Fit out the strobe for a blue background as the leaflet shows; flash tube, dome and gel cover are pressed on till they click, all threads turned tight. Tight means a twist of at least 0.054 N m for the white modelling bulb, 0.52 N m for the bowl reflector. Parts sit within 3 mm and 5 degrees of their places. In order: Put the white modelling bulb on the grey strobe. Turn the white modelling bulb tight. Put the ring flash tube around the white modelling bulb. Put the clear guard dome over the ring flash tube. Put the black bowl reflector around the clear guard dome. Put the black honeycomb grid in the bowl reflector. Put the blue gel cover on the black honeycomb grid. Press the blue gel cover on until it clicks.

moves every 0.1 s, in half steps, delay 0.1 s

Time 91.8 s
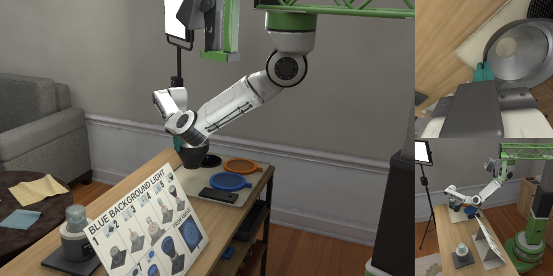C521 R468666643500600500577500564004e487611562

hold
R501498502
R503500501501500497500
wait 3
R491466489505498504500
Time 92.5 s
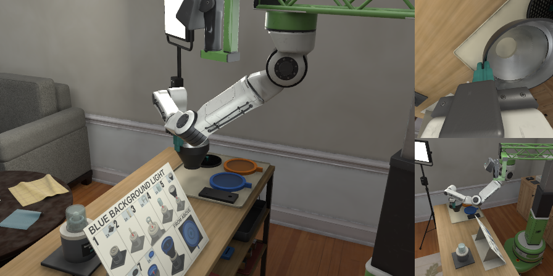C521 R468666643500600500577500564004e487612562

R481436474511496509500
R475420452521490517500
R475424433529482522500
R474430417537474526500e529546377
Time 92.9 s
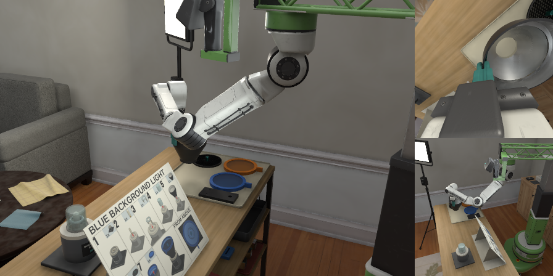C521 R464654636491599510573500568004e487615547

R472436411540468524500e547552380
R470440412534464516500e551544404
R466440417526462507500e541528432
R461440423517460501500e519508456
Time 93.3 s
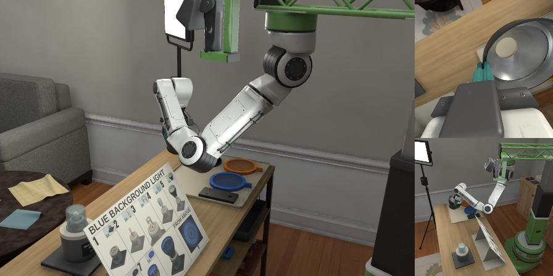C521 R459642620473592529558492581004e494623530

R458438427511460495500e500492471
R458442427507460493500e490486478
R457444425508460494500e489486476
R461448423508460494500e486478464
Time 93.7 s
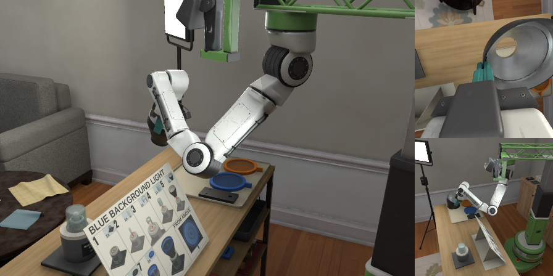C521 R450630604466590529533483593004e496623522

R462452422507460496500e477458443
R463458419507460496500e475444426
R465464418509462496500e479440418
R467468414509462496500e490440416
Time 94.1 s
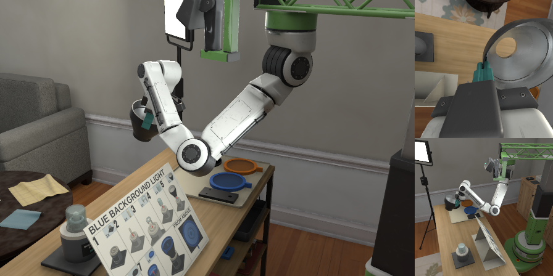C521 R441619585461589522501477597004e491612507

R469474413508460497500e497438416
R471480413508460497500e505438417
R473488412508462497500e516454427
R475494411511462498500e528482445
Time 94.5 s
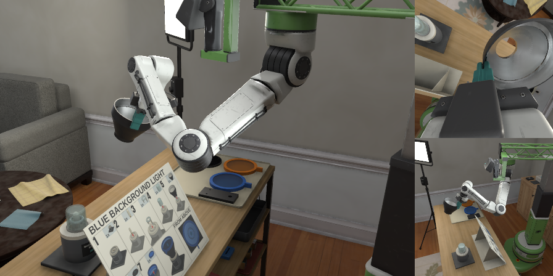C521 R435614567457589515473472592004e492600490

R477500412511460498500
R481508414509460499500
R486514413507462500500
R486522413508462502500e548524475
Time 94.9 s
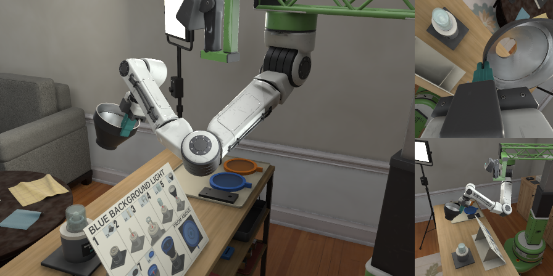C521 R431615551456589509450467580004e497601485

R486526413509460499500e545522477
R484526415509460489500e527512487
R482522416512462478500e505494489
R475520416512464463500e478452478
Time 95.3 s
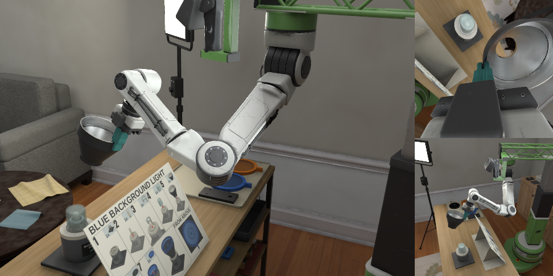C521 R427620533457590502429465561004e505606481

R468518416511466455500e458414473
R466522417505472453500e451400477
R470528419502480460500e458428494
R481534436499488474500e474468505
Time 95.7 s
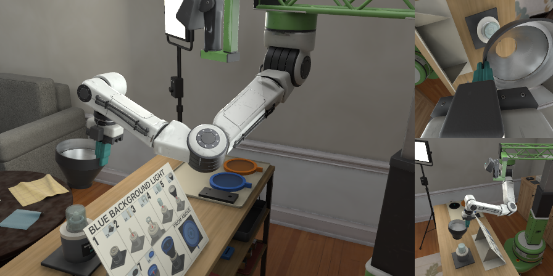C521 R421626513491600501408491538004e496588477

R491536458498494487500
R498524479
hold
hold
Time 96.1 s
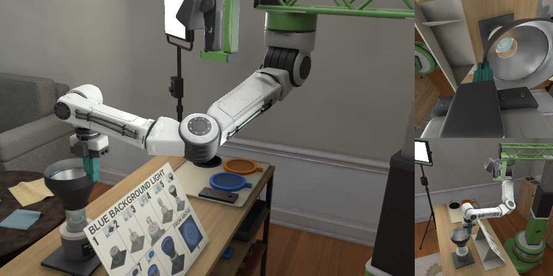C521 R419632506501600500406501534004e495587477

hold
hold
R498510501
R498524501
R500540500
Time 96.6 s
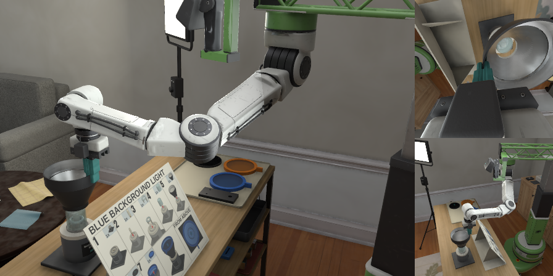C521 R419634506500600500406500534004e495589478

R500548500
R500550500
R500546500
R500536500499500503500
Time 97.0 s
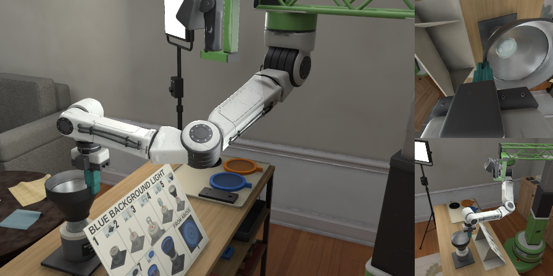C521 R419644506500600500406500534004e497594480

R500526500
hold
hold
R500498500
